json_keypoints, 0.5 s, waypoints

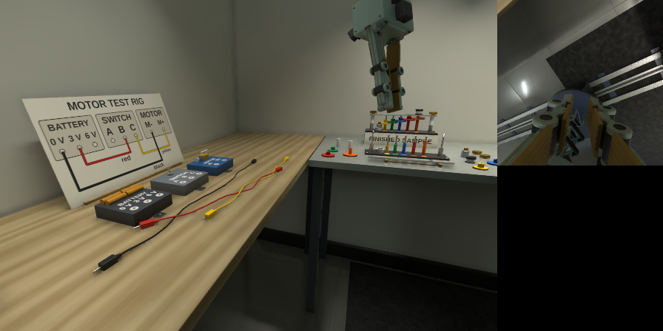R 462 -534 246, -16 33 -93, -64 -75 -16, 22. Camera 534 167 283, 36 -89 -29, -93 -37 -2
{"arm": {"points": [481.2, -573.6, 358.3, 475.6, -518.4, 249.8, 448.7, -550.3, 243.2]}}

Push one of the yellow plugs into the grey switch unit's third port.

{"arm": {"points": [648.2, -534.4, 293.3, 656.9, -460.3, 196.9, 618.3, -476.3, 190.5]}}
